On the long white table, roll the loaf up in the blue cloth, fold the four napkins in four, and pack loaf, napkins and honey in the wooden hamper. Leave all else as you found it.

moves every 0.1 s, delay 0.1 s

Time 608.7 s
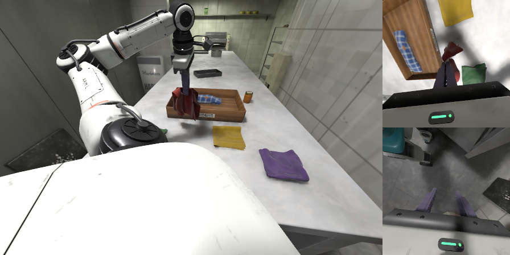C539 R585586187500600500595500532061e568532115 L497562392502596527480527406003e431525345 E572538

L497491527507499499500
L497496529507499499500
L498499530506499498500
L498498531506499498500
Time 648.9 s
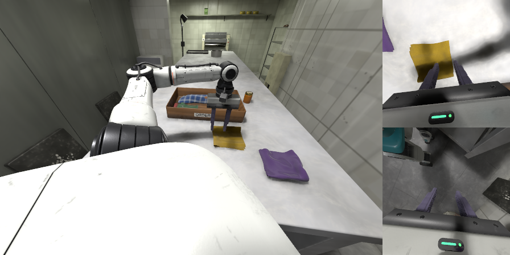C539 R585586187500600500595500532061e568533115 L535604376500600500400500509049e461540363 E572538

L499516500500498500500
L500516500
L500516499500499500500
L500514500
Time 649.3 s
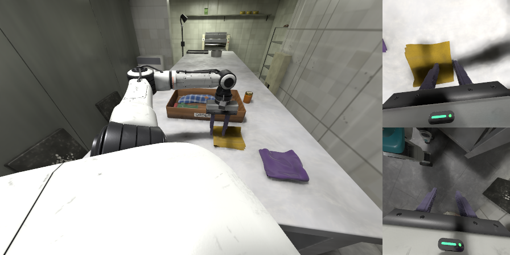C539 R585586187500600500595500532061e568533115 L535611375500600500400500507049e461542363 E572538

L500508500
hold
hold
hold
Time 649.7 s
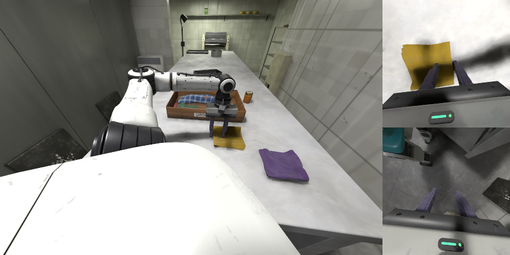C539 R585586187500600500595500532061e568533115 L535614375500600500400500507049e461542363 E572538

L500502500
L500503500
L500504500
L500504500
L500505500
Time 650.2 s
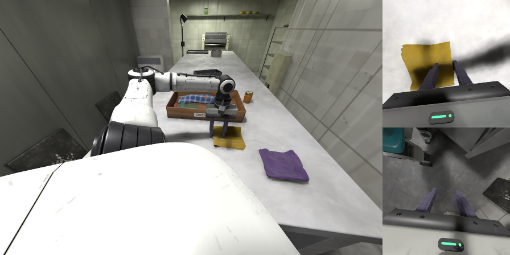C539 R585586187500600500595500532061e569533115 L535615375500600500400500507048e461542363 E572538

hold
L499506500
hold
hold
